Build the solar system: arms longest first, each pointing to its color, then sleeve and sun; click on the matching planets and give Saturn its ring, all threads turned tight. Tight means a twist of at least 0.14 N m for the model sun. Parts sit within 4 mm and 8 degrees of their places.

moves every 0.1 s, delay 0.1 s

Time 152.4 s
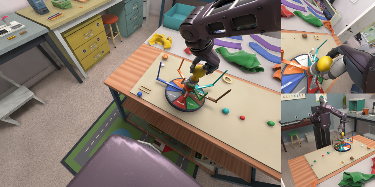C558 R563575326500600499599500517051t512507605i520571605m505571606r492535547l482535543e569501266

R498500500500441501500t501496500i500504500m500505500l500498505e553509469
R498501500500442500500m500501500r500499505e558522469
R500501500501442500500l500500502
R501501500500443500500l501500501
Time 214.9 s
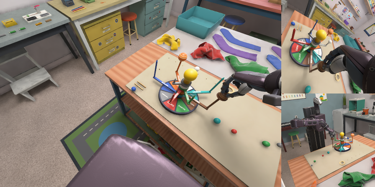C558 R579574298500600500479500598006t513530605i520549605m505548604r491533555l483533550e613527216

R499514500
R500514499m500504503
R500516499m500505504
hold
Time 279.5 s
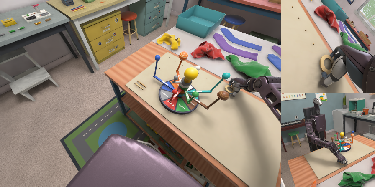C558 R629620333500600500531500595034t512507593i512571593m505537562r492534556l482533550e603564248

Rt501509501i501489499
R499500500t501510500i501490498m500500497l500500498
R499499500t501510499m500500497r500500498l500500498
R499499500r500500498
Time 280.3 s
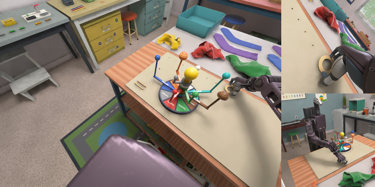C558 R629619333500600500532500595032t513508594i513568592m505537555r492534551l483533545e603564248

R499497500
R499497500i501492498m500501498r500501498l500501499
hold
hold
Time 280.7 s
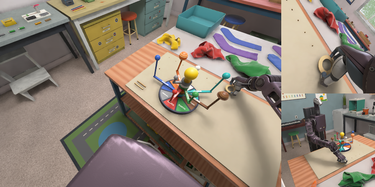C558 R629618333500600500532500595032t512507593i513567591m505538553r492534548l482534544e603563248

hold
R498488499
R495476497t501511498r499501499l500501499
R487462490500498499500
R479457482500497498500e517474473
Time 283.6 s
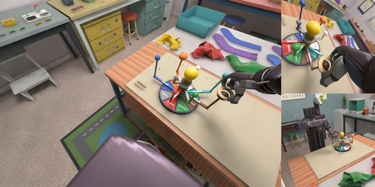C558 R578578299498599489514511598032t512507593i513567591m505538553r491535547l482535543e613533224

R498507499
hold
hold
hold
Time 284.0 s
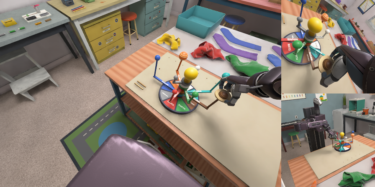C558 R578580299499599490514510599033t512507593i513567591m505538553r491535547l482535543e613534224

Rt501506500i500496500
R498502500t501500500i500499500
Rt500498502i500502500
Rt500496504i500504503
Rt500492508i500510510m500499502r500500501l500500501
Rt500492508i500507509m500500505r501498503l500500503
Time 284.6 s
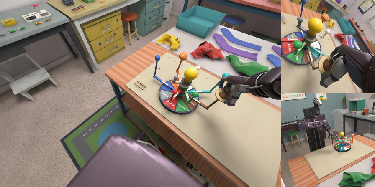C558 R578580299499599490514511599038t512504596i513571593m505538553r491535547l482535543e613534224

Rt501498504i500505506m500500505r500499505l500499503
Rt501501500m500500505l501498505
R499496500m500500504r500500502
R499487500m500499504r500500502
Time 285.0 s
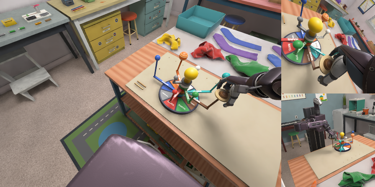C558 R578580299498599490514511599045t513500601i513578602m505537559r491534552l482534547e613534224

R502477497
R508468492r500500502l500500501e498480486
R513463486r500500502l500500501e497474477
R516461483e495472473
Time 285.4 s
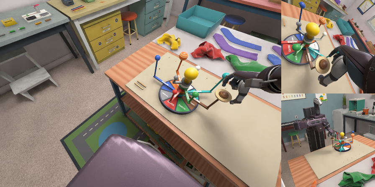C558 R581570297499599490514510598044t513500601i513578602m505536562r492534554l482533549e612527219

R517460482e494474473
R518460483e492474473
R516465485e491476477
R512474488e492481482
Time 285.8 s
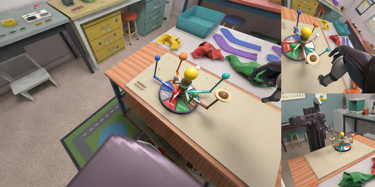C558 R588554290498599490514510599044t513500601i513578602m505536562r492534555l482533550e610517208

R506484492e494488489
R502493497
hold
hold
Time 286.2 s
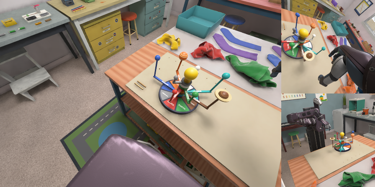C558 R591547287498599490514510599044t513500601i513578602m505536562r492534555l482533550e608514206

hold
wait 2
R499502500
hold
hold
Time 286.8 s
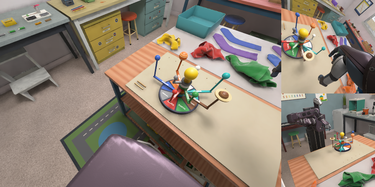C558 R591548287499599490514510598044t513500601i513578602m505536562r492534555l482533550e608515206

hold
hold
hold
hold
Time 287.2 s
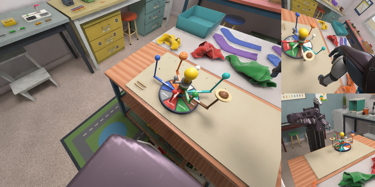C558 R591548287499599490514510598044t513500601i513578602m505536562r492534555l482533550e608515206

hold
hold
hold
hold
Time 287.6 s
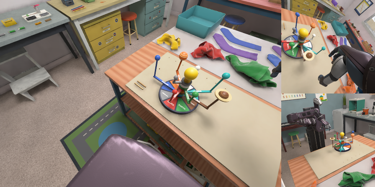C558 R591548287499599490514510598044t513500601i513578602m505536562r492534555l482533550e608515206

done
